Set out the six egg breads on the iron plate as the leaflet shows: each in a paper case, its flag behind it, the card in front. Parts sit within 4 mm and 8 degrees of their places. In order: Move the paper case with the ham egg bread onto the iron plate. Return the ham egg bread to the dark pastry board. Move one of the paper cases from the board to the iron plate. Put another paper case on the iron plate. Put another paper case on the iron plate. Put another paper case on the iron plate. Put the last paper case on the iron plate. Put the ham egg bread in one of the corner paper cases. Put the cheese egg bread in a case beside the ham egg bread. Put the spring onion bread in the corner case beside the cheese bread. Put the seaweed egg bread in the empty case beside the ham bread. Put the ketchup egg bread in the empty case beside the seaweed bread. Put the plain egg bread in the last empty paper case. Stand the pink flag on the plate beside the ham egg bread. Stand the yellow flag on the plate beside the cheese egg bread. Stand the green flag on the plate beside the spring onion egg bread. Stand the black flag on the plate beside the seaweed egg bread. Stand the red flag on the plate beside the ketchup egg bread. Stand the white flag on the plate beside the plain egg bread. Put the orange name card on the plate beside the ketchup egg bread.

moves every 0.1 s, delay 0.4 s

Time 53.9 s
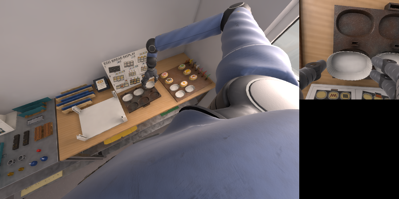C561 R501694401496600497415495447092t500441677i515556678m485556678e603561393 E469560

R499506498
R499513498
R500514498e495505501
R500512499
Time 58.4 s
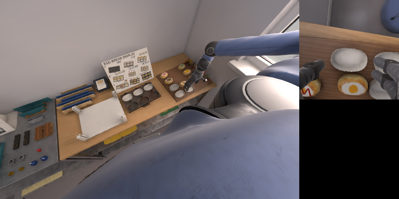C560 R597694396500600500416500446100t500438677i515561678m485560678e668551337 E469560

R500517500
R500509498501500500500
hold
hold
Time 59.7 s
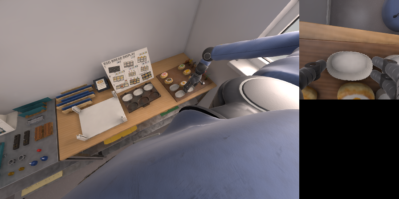C560 R597704397500600500414500448093t500441677i515556678m485556678e665553341 E469560

R497488498i500497500m500497500
R493477497
R484474493t500503500
R475476490
R467482488
R460489486
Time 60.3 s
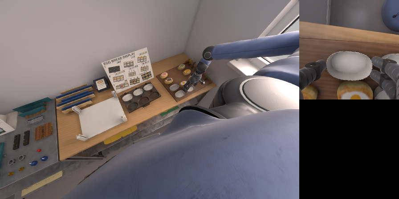C560 R596701396500600500414500448092t500441677i515556678m485556678e666552340 E469560

R454494484
R450497482e478504532
R449499481e472503535
R444500480
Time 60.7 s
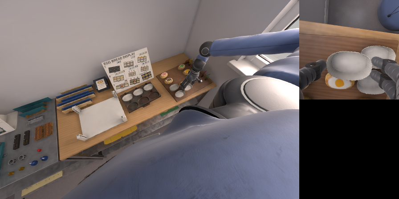C560 R584692393500600501414500448092t500441677i515556678m485556678e665552342 E469560

R446501480
R450501480499499500500
R449500481
R448500482e457508535
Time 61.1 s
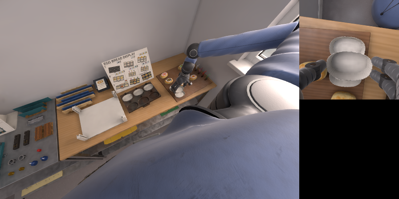C560 R563691385500600501414500448092t500441677i515556678m485556678e656554354 E469560

R449501481e456506534
R448501481e452506533
R448501481
R448500481
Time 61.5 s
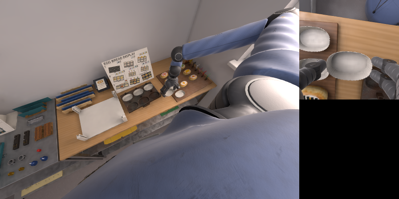C560 R540692377500600500415500448092t500441677i515556678m485556678e639557371 E469560

R448501481
R449501481e444510522
R448501481e441508520
R448500482e442509516
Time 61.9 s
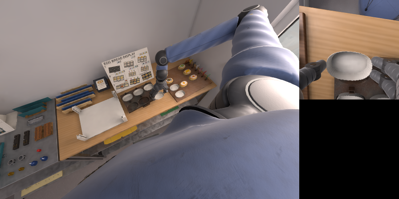C560 R518693369500600500415500448092t500441677i515556678m485556678e616561387 E469560

R448500481e444510513
R449501481501499501500e444509510
R451501481
R454500482
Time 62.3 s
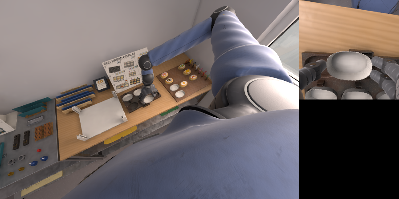C561 R496694361500600500415500448092t500441677i515556678m485556678e590565397 E469560

R464500486500500500500
R475500491
R487499495
R496498497
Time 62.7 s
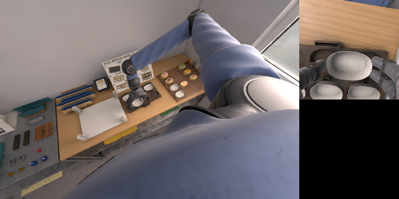C561 R474695353500600500415500447092t500441677i515556678m485556678e564569402 E469560

hold
hold
hold
hold
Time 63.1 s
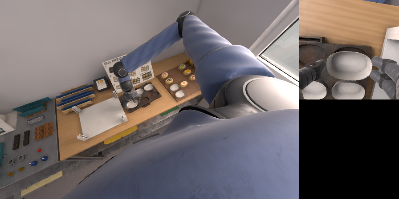C560 R465696350500600500415500447092t500441677i515556678m485556678e551572403 E469560

R499500499
hold
hold
hold
R499506499
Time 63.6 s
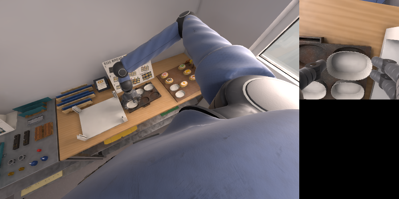C560 R465696350500600500415500447092t500441677i515556678m485556678e550572403 E469560

R499513499e500506499
R499515498
R499513499500499500500
R500511499
R500508498i500498500
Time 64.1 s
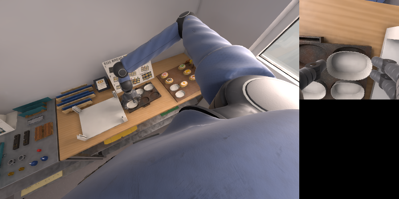C560 R465697350500600500415500447092t500441677i515556678m485556678e550573402 E469560

R500504498t500501500i500499500m500499500
Rt500499500i500501500m500501500
Rt500498500i500502500m500502500
Rt500497500i500504500m500504500
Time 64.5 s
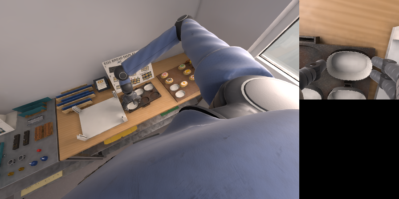C561 R464703350500600500416500446092t500441677i515556678m485556678e549576402 E469560

Ri500503500m500503500
Rt500499500i500503500m500503500
hold
Ri500501500
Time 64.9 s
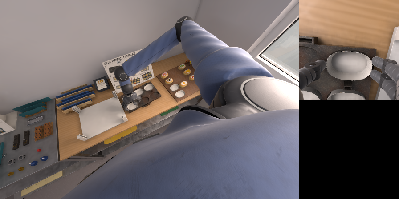C560 R464705350500600500416500446095t500440677i515557678m485557678e549577402 E469560

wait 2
R500490499
R502482499t500499500i500501500m500501500
R507484501
R515491503
R527494507
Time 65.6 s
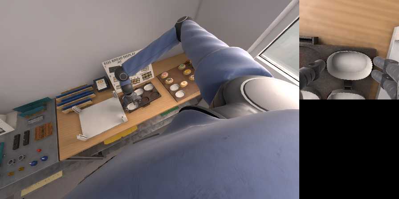C560 R465704350500600500416500446099t500438677i515560678m485560678e549577402 E469560

R538494509e545491498
R546494511e553489495
R551495512500501500500e561490491
R551495513e564490488
